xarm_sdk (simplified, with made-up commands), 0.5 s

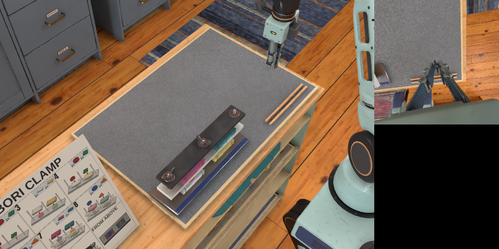R 449 -269 117, 1 -1 -100, 13 -99 1, 16. Base. Camera -1 648 1064, 40 -47 -79, -75 -66 0
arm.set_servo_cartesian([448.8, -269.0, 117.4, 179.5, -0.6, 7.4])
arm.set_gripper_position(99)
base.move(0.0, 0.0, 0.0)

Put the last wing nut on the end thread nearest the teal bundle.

arm.set_servo_cartesian([429.6, -148.6, 162.9, 179.8, -0.1, 40.5])
arm.set_gripper_position(0)
base.move(0.1, -0.2, 0.0)
